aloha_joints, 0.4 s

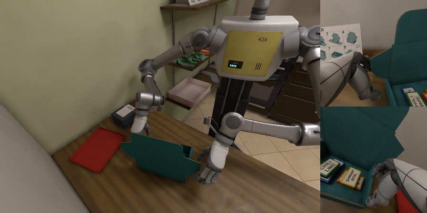R joints 6 61 -25 119 34 -61 52, 551 -402 952, -3 11 -99, 100 -9 -4, 69, tips 12 8 134, 25 92 135, 7 94 136, -11 94 131. L joints 55 24 -77 104 13 -74 119, 619 -104 993, 10 -46 -88, -97 -22 0, 69, tips 12 -8 134, 25 -94 135, 7 -94 135, -11 -94 131. Torso joints 859. Base. Camera 964 -83 1599, -69 -35 -63, -40 91 -7
[0.963, 0.411, -1.350, 1.807, 0.234, -1.288, 2.084, 0.67, 0.012, -0.008, 0.134, 0.025, -0.094, 0.135, 0.007, -0.094, 0.135, -0.011, -0.094, 0.131, 0.110, 1.066, -0.437, 2.068, 0.590, -1.067, 0.908, 0.66, 0.012, 0.008, 0.134, 0.025, 0.092, 0.135, 0.007, 0.094, 0.136, -0.011, 0.094, 0.131, 0.859, 0.000, 0.000, 0.000]

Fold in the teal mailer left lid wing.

[0.966, 0.396, -1.352, 1.786, 0.235, -1.282, 2.083, 0.67, 0.012, -0.008, 0.134, 0.025, -0.094, 0.135, 0.007, -0.094, 0.135, -0.011, -0.094, 0.131, 0.112, 1.045, -0.456, 2.033, 0.582, -1.052, 0.895, 0.67, 0.011, 0.008, 0.134, 0.025, 0.094, 0.135, 0.007, 0.094, 0.135, -0.011, 0.094, 0.131, 0.858, 0.000, 0.000, 0.000]
